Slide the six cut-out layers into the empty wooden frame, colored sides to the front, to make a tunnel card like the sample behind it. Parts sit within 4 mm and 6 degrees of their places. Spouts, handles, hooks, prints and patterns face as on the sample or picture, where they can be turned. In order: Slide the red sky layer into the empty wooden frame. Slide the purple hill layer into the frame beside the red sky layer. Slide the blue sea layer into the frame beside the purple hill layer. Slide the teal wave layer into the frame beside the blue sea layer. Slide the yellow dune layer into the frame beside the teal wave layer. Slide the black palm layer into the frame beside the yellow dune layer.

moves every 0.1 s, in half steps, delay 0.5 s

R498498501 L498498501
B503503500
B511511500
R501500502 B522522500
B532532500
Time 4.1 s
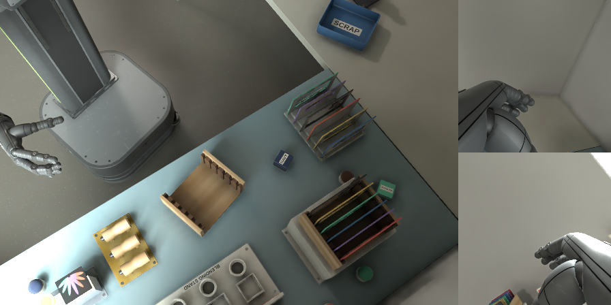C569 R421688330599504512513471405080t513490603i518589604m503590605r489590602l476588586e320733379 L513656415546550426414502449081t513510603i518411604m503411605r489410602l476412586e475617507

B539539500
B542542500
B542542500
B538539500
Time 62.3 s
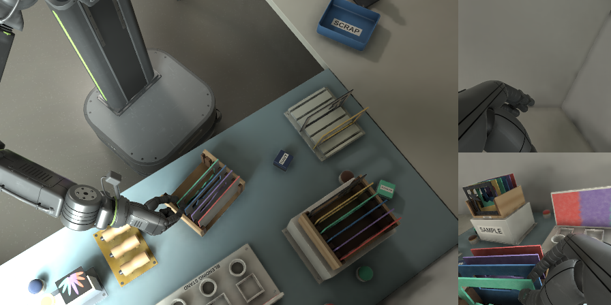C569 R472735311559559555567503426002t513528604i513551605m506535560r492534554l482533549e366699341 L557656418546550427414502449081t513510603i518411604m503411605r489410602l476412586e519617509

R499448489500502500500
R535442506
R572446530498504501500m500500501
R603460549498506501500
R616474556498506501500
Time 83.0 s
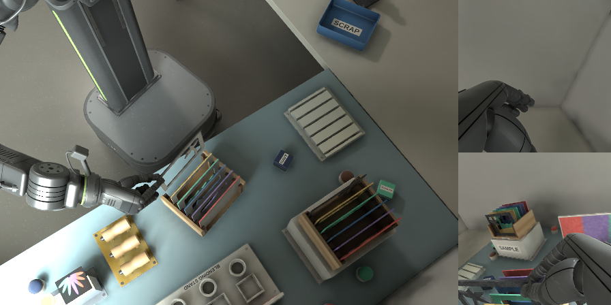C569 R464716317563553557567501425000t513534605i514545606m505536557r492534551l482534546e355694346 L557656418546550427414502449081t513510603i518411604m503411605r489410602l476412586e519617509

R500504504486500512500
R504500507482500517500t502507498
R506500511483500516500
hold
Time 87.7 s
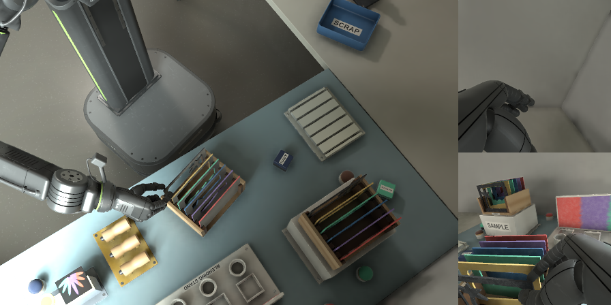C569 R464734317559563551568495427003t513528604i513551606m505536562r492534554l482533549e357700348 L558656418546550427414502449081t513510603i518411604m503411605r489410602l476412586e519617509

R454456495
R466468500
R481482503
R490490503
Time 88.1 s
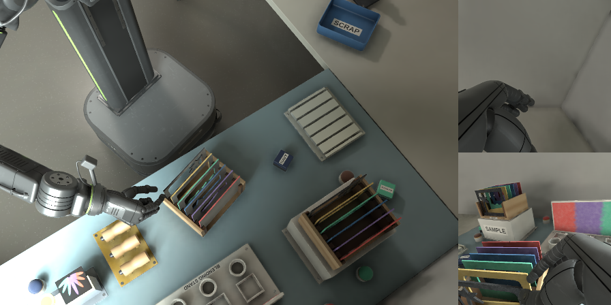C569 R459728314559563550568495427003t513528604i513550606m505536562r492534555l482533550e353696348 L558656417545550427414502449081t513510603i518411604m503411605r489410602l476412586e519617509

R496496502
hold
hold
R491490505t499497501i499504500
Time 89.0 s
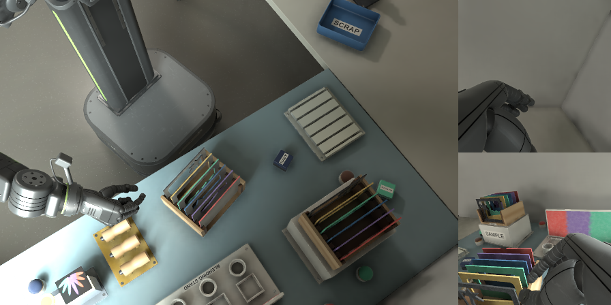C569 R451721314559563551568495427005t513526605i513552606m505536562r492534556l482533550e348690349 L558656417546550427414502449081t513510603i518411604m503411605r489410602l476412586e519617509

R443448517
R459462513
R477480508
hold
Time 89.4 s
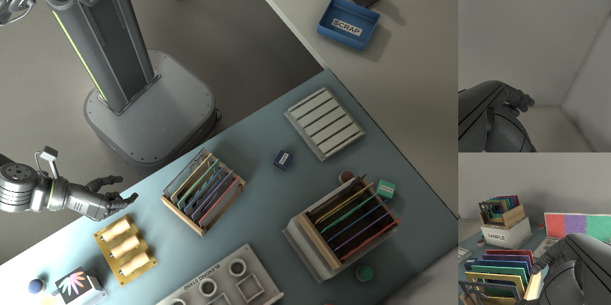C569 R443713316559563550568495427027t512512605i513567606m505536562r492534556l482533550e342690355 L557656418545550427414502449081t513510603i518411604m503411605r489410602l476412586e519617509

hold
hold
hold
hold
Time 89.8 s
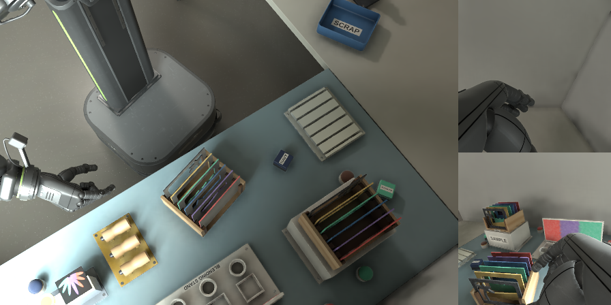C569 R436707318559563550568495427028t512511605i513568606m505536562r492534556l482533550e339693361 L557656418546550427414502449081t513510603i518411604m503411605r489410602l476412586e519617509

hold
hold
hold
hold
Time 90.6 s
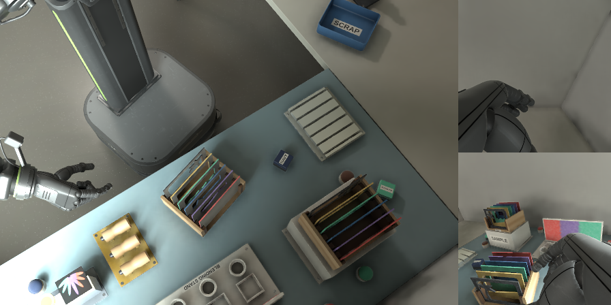C569 R436707318559563551568495427028t512511605i513568606m505536562r492534556l482533550e339694361 L557656417546550427414502449081t513510603i518411604m503411605r489410602l476412586e519617509

done
